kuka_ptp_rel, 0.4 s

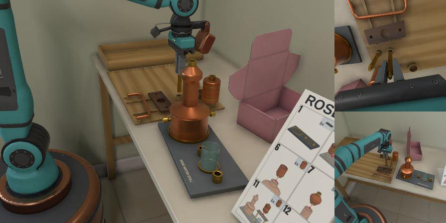R joints 5 -4 110 0 74 -12, 601 -44 124, 0 -1 -100, -14 99 -1, 13. Camera 324 -1004 531, 21 84 -49, 97 -23 2

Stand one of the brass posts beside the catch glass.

PTP_REL {A1 0.03, A2 -0.02, A3 -0.11, A4 0.00, A5 0.13, A6 -0.03}
GRIP(0.2)
